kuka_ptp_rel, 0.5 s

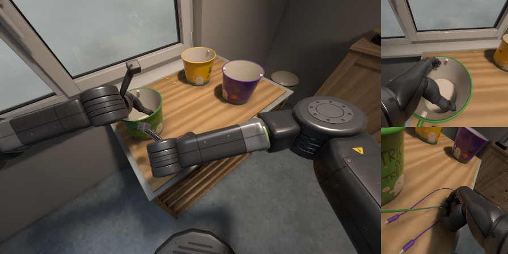R joints 104 -1 -100 105 52 -103 144, 472 92 7, 13 20 -97, 83 -55 0, 0, tips 17 39 105, 19 54 109, 7 46 62, -10 43 56, -22 42 50. L joints 95 59 -73 128 40 -95 132, 569 245 121, 48 -31 -82, -53 -85 0, 96, tips 12 13 121, 21 -122 113, 4 -120 115, -12 -123 111, -28 -116 93. Torso joints 105. Base. Head 9 34. Camera 229 15 460, 61 12 -78, 14 -99 -4

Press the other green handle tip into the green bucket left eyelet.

R: PTP_REL {A1 2.10, A2 1.24, A3 1.44, A4 -0.38, A5 0.33, A6 3.02, A7 -6.17}
L: PTP_REL {A1 -0.78, A2 3.92, A3 0.99, A4 0.82, A5 1.39, A6 8.04, A7 -6.28}
L: SET_thumb({thumb_x 0.6, thumb_y 0.4, thumb_z -1.1})
